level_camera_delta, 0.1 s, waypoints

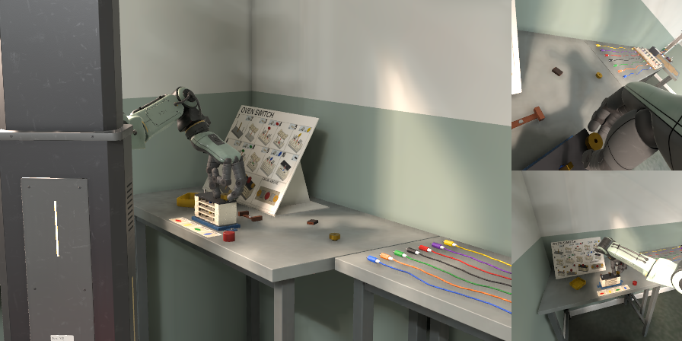R -82 450 2061, 1 100 0, 85 0 -52, 29, tips 19 32 149, 31 80 150, 8 80 150, -13 48 80. Base. Camera 545, 0 19 98, 100 0 0

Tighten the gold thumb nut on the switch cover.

R500500499500461500503t500499500i501500501m500502500r500500500 B500500500
